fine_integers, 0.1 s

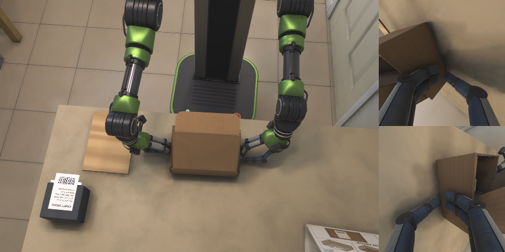R 589 -140 37, -3 70 -71, -3 71 70, 9, tips 0 -13 145, 12 12 147, -12 14 148. L 578 137 37, 39 -68 -62, 32 73 -60, 8, tips 0 12 145, 12 -14 148, -12 -13 147. Base. Camera 947 14 1193, -37 -7 -93, -13 99 -2
58932,-14012,3694,579,-28945,-11818,865,0,-1273,14506,1151,1217,14674,-1151,1386,14751,57759,13729,3712,2131,24415,-9747,837,0,1191,14512,1152,-1433,14772,-1151,-1279,14729,0,0,0

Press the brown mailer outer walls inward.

59022,-15478,3602,631,-29020,-11688,1660,0,-1231,14529,1152,1785,14810,-1151,2363,14949,57750,15121,3733,2091,24445,-9672,1531,0,1216,14521,1151,-2493,14939,-1151,-1585,14781,-2,-2,-2
